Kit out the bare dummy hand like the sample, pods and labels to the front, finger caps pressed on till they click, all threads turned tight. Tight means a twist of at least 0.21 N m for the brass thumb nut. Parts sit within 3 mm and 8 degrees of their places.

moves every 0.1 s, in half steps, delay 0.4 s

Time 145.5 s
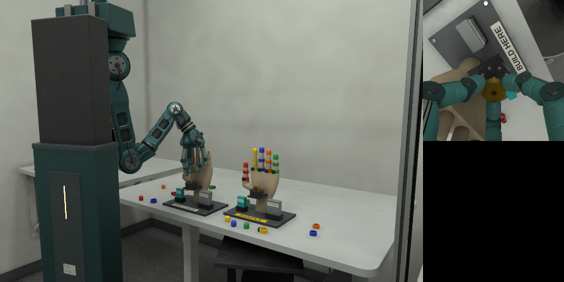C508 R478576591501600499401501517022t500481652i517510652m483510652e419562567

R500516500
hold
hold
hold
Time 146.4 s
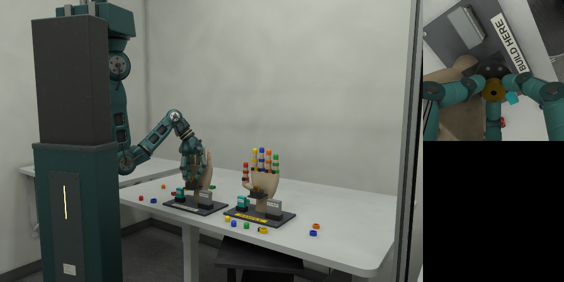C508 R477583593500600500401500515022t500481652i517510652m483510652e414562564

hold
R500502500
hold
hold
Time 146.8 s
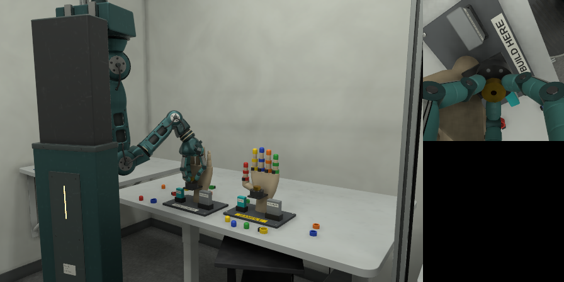C508 R477585593500600500401500515022t500481652i517510652m483510652e414562563

Rt500508496i489494494m512494494
Rt500502499i497498499m504498499
Rt500499500i501500500m499500500
Rt500499500i501501500m499501500
Rt500498500i501501500m499501500
Rt500498500i502501500m498501500
Rt500496500i503502500m497502500
Rt500497500
Ri502501500
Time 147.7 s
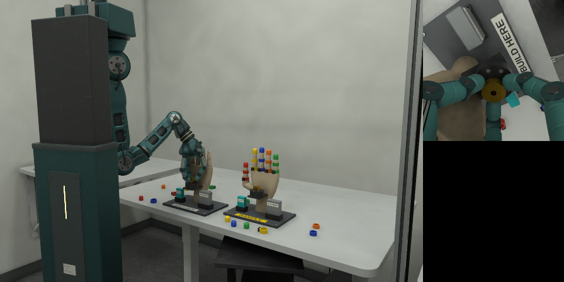C508 R477585593500600500401500515026t500479652i518511652m481511653e414562563

Rt500499500i502501500m499501500
Rt500497500i503502500m497502500
R498500501504500499500t500491500i508504500m492504500
R496500499510500497500t500488500i510506500m490506500
R491500498515500495500
R489502497522500496500t500495500i505503500m495503500
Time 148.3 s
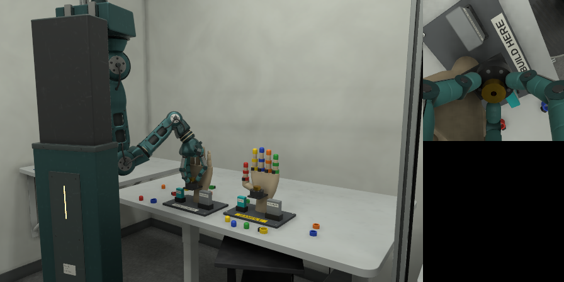C508 R477585593500600500401500515033t500475652i522513652m478513653e414562563

R489502497524500495500
R489500499523500493500
R492500500517502495500
R492500500510500497500
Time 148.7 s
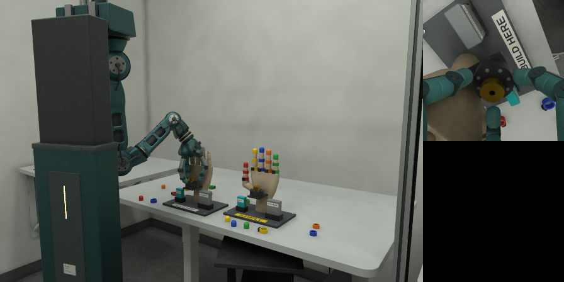C508 R476585593502600506401501515055t500464652i531518652m469518653e411563561

R488500502504500499500
R481500499
R479500492
R480502481
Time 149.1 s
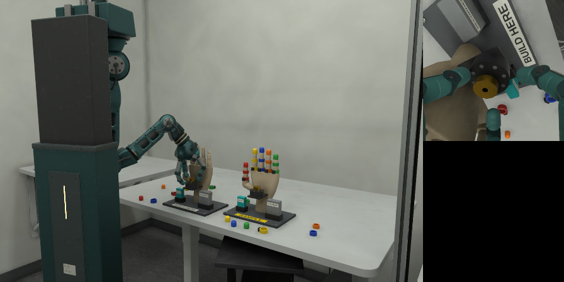C508 R474586593506598521401502516059t500462652i533519652m467519653e403562557

R477502478
R471500486t500505500
R466500500t500506499
R469500514t500507499
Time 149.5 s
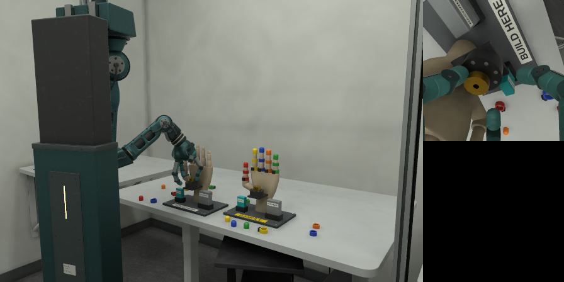C508 R471585593506597523401503516062t500458653i533519652m467519653e399562555

R480502529t500508499
R495500539t500507499
R509500543t500503500
R517500537t500498501
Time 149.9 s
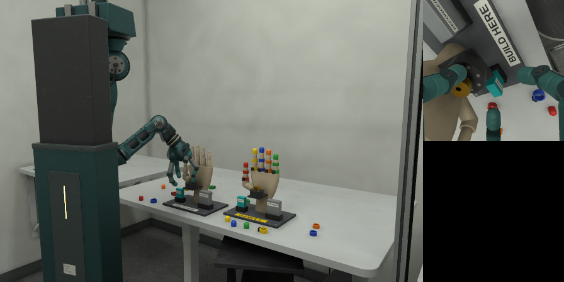C508 R466585589507597523401503516063t500457653i533519652m467519653e394561552

R528502529t500494502
R534502521t500491502
R538502501t500489502
R535502483t500489502
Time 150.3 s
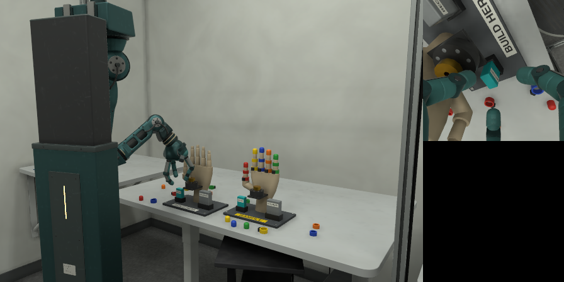C508 R464585595506597523401503516054t500470651i533519652m467519653e396561550

R518500470t500492501
R500498465t500497500
R488498468t500502500
R486500473
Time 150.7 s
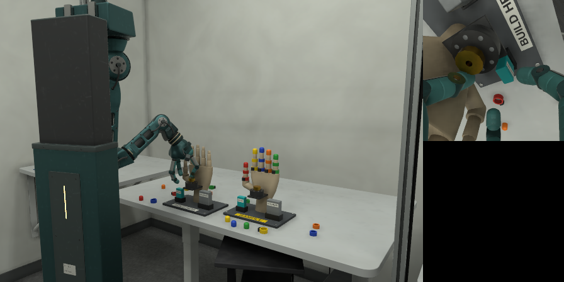C508 R469586599506597523401503515057t500465652i533519652m467519653e402562554

R479500479t500506499
R471500486t500507499
R467500502t500507499
R469500516t500508499
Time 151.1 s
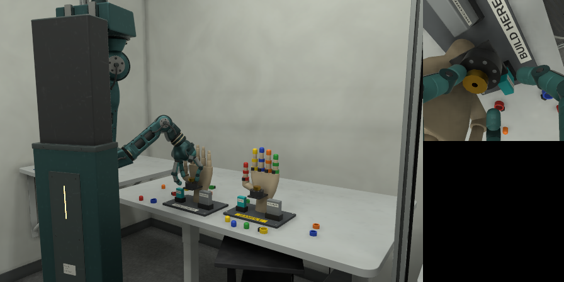C508 R471585593506597523401503516063t500457653i533519652m467519653e399562554

R481500529t500507498
R496500541t500507498
R508500541
R517500535t500497501
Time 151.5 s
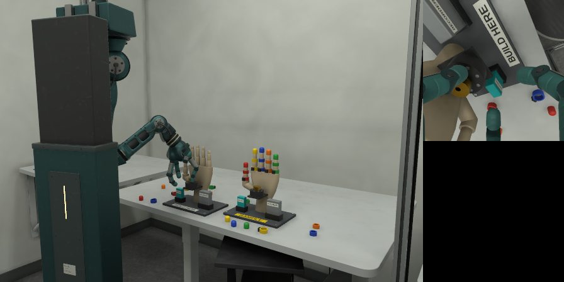C508 R466585589506597523401503516062t500459653i533519652m467519653e394560552

R526500530t500494502
R534500523t500491503
R539502503t500489503
R535502483t500488503
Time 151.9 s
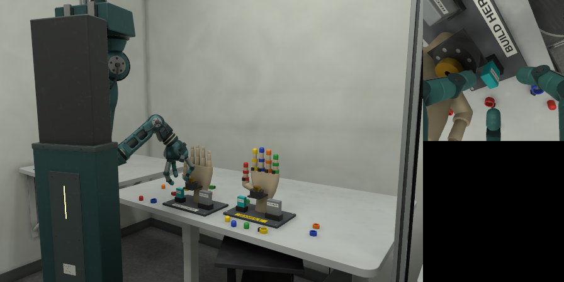C508 R464585595506597523401503516054t500470650i533519652m467519653e396561550

R518502470t500490502
R500500466
R488498468t500502499
R486498473t500504499
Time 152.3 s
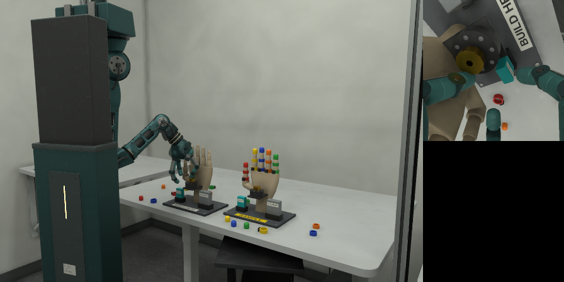C508 R469585599506597523401503515056t500466652i533519652m467519653e402562554

R479500479t500506499
R473502487t500507499
R467500502t500507499
R469500516t500508499
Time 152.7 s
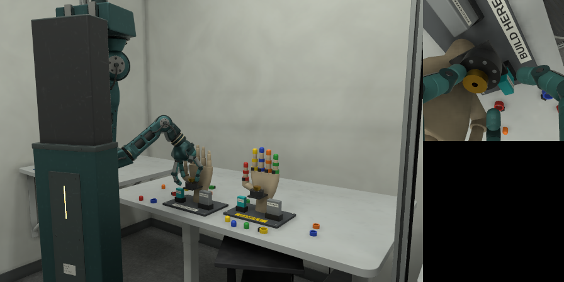C508 R471586593506597523401502516063t500456654i533519652m467519653e399562554

R480500529t500507498
R496500541t500507498
R508500541
R517500535t500498501
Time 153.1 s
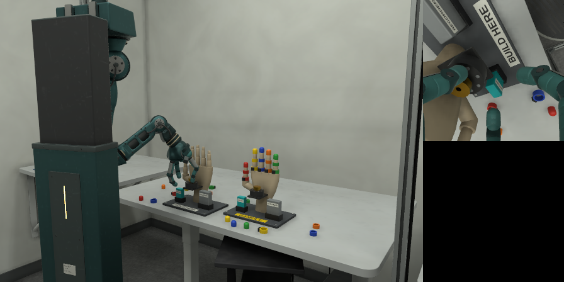C508 R466586589506597523401503516062t500458653i533519652m467519653e394560552

R526500530t500494502
R534500523t500491503
R539500505t500489503
R535502485t500488503
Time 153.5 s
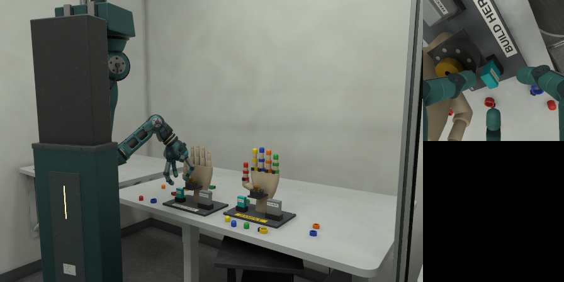C508 R464586595506597523401503516054t500470650i533519652m467519653e396561550

R518502470t500490502
R500500465
R488498468t500501500
R486500473t500504499
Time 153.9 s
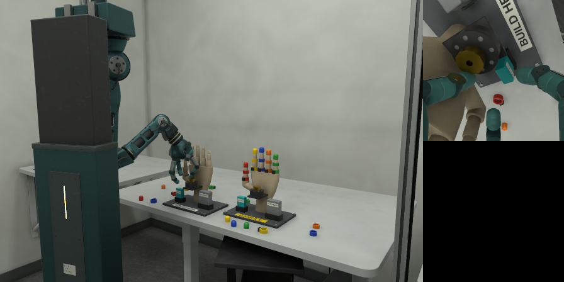C508 R469585599506597523401503515056t500467652i533519652m467519653e402562554

R479500479t500506499
R473500487t500507498
R469500501t500508498
R469500516
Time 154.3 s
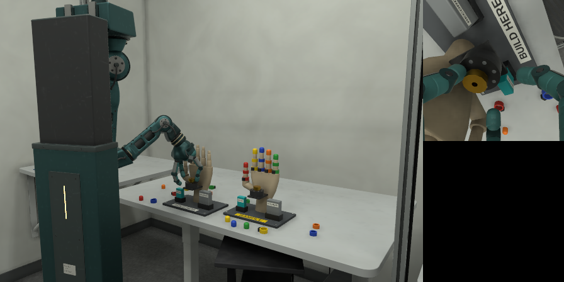C508 R471586593506597523401502516064t500456654i533519652m467519653e399562554

R480500529t500507499
R495500539t500506499
R510500541
R519500534t500498501
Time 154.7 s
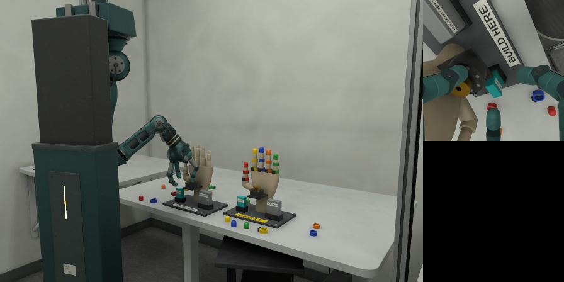C508 R466586589506597523401503516062t500459653i533519652m467519653e394560552

R526500530t500494502
R532500524t500491503
R537500506t500489503
R535502485t500488503
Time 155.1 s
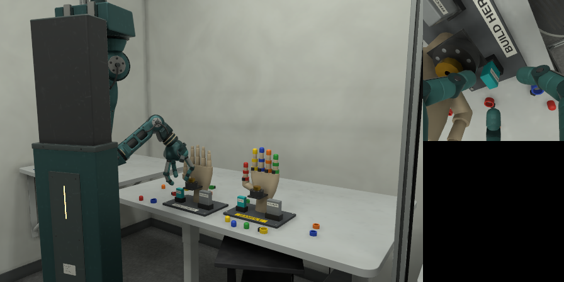C508 R464586595506597523401502516054t500470650i533519652m467519653e396561550

R518502470t500490502
R505498467t500495500
R508498477t500501499
R517500488t500504499
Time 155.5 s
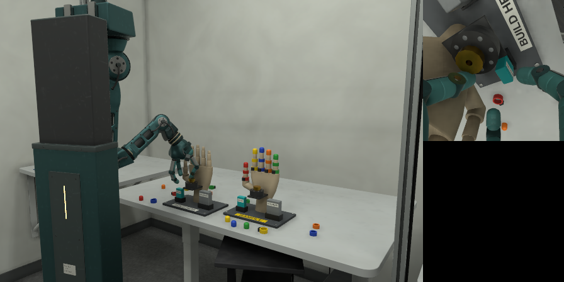C508 R469585599506597523401503515056t500467652i533519652m467519653e402562554

R516500497
hold
Rt500501500
hold
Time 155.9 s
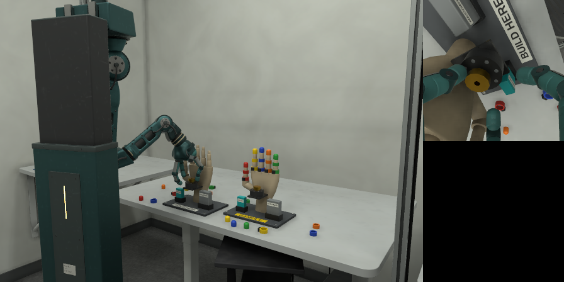C508 R472586593506597523401502516062t500458653i533519652m467519653e400562555

hold
R498500501
R490500503
R482500501
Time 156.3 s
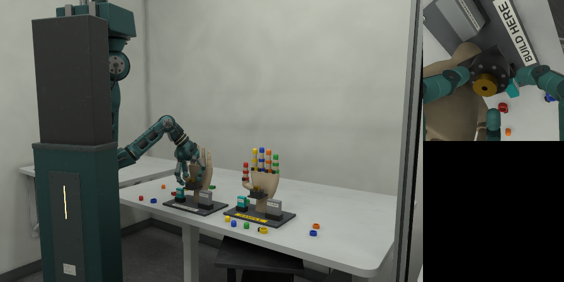C508 R474586593506597523401502516060t500461653i533519652m467519653e402562556

R479500492
R480500481
R475500478t500504499
R470500484t500506499
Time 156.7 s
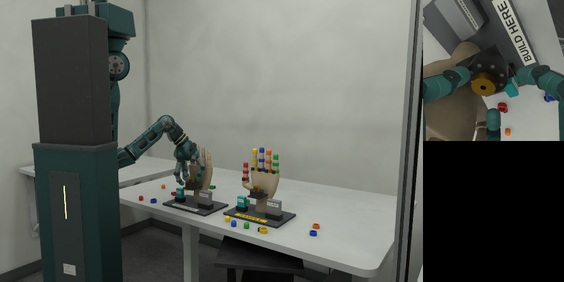C508 R473586593506597523401503516060t500461653i533519652m467519653e401562556

R466500498t500507499
R469500514t500508499
R479500527
R494500537t500507499
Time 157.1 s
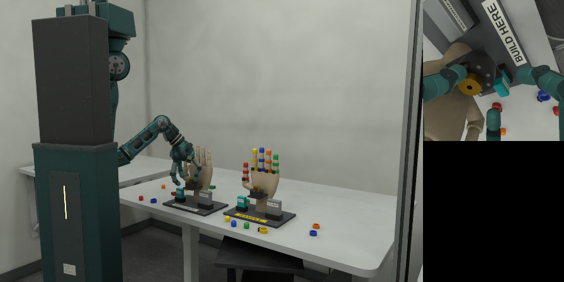C508 R469585590506597523401503516063t500457653i533519652m467519653e396561553

R508500539t500502499
R516500533t500498500
R525500528t500495501
R532500522t500493502
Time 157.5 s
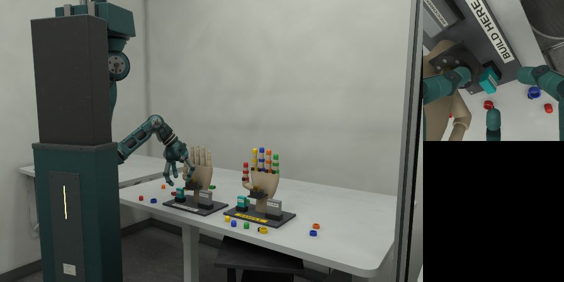C508 R463585591506597522401503517058t500464652i533519652m467519653e393560550

R537500506t500490502
R535502485t500489502
R520502471t500490502
R501502462t500493501
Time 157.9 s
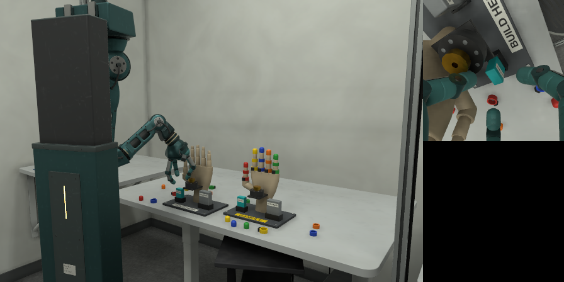C508 R465585598506597523401502516054t500470650i533519652m467519653e399561552

R492498465500502500500
R487498471t500501500
R479500473t500504500
R472502477t500505500
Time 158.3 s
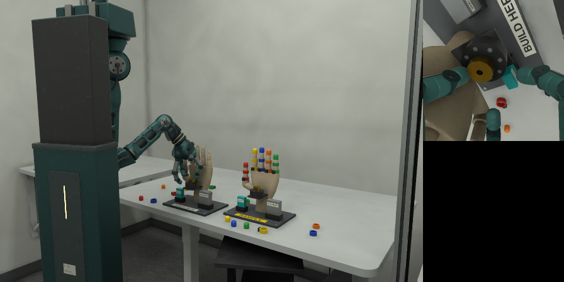C508 R471586597506597523401502515061t500459653i533519652m467519653e402562555

R467500495t500505500
R467500514
R482500530
R500500535t500501499
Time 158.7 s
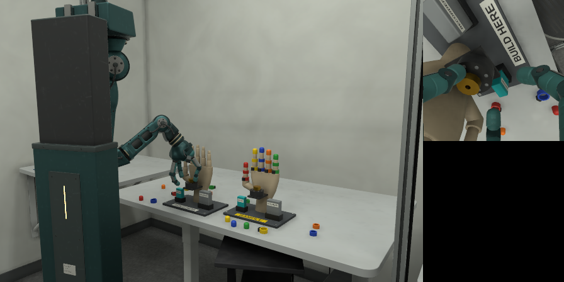C508 R469585590506597523401502516063t500457653i533519652m467519653e396561553

R513500538
R519498536t500496500
R526500532t500493502
R535500525t500491502
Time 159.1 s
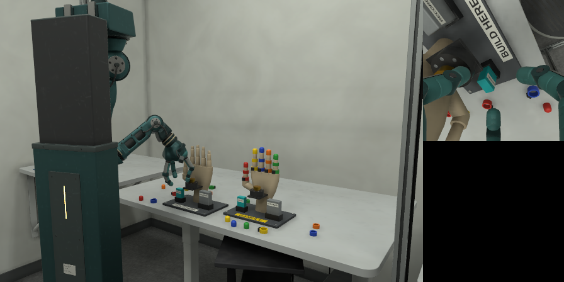C508 R463586591506597522401502516059t500462653i533519652m467519653e393560549

R542500506t500489503
R539500484t500490502
R520500469t500497501
R500500465t500502499
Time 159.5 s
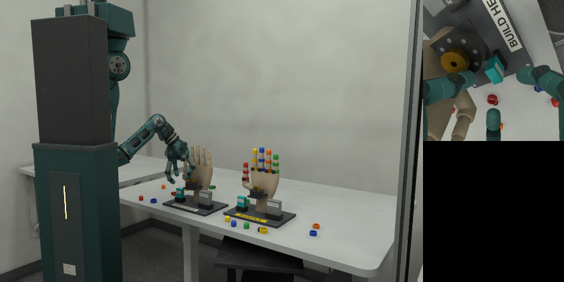C508 R465585598506597523401502516055t500468651i533519652m467519653e399561552

R488500466t500504499
R485500471
R477500473t500506499
R468500478t500507499
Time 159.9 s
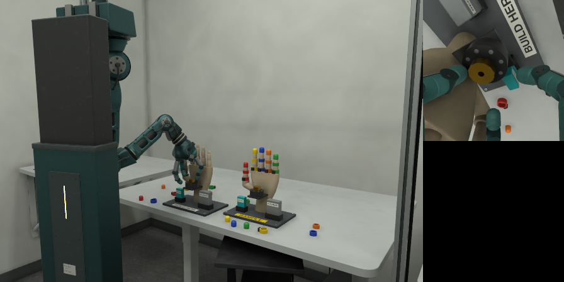C508 R472585596506597523401502516062t500458653i533519652m467519653e402562555

R463500494t500506499
R467500514
R484500530t500499500
R500500535
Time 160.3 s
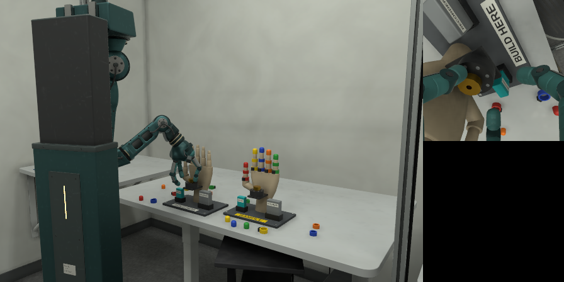C508 R469585590506597523401502516062t500458653i533519652m467519653e396561554

R512500534
R519500534t500495501
R526500532t500492502
R535502527t500490503
